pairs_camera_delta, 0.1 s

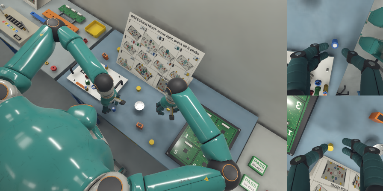R 113 73 849, -2 43 90, -100 -2 -1, 30, tips 0 -24 145, 12 23 147, -12 23 147. L -159 52 906, -3 43 90, -47 79 -39, 28, tips 0 23 145, 12 -22 146, -12 -22 147. Base. Camera 897, 2 -43 -90

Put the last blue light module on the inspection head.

R: position x=+0 y=+0 z=+1 rotation rx=-0.1 ry=+0.0 rz=+0.0 grip=-1 thumb thumb_x=+0 thumb_y=+0 thumb_z=+0 index index_x=+0 index_y=+0 index_z=+0 middle middle_x=+0 middle_y=+0 middle_z=+0 | L: position x=+1 y=+2 z=+2 rotation rx=-0.1 ry=+0.0 rz=+0.0 grip=+1 thumb thumb_x=+0 thumb_y=+0 thumb_z=+0 index index_x=+0 index_y=-1 index_z=+0 middle middle_x=+0 middle_y=+0 middle_z=+0 | base forward=+0 left=+0 turn_left=+0.0
